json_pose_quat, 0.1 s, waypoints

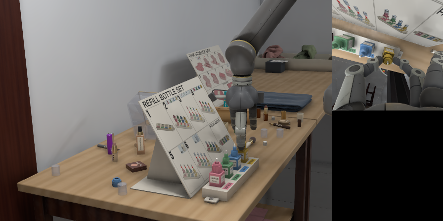R 383 272 98, 0 0 -100, 25 -97 0, 25, tips 0 -25 176, 30 121 160, 0 24 179, -30 122 159. Base. Camera -64 1630 543, 45 -86 -24, -89 -46 -3
{"arm": {"position": [0.383, 0.272, 0.098], "rotation": [0.001, -0.992, -0.125, -0.002], "gripper": 0.025, "thumb": [0.000, -0.025, 0.176], "index": [0.030, 0.121, 0.160], "middle": [0.000, 0.024, 0.179], "ring": [-0.030, 0.122, 0.159]}, "base": [0.000, 0.000, 0.000]}

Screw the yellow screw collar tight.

{"arm": {"position": [0.383, 0.272, 0.097], "rotation": [0.001, -0.992, -0.122, -0.001], "gripper": 0.010, "thumb": [0.000, -0.020, 0.175], "index": [0.030, 0.124, 0.158], "middle": [0.000, 0.018, 0.177], "ring": [-0.030, 0.124, 0.157]}}
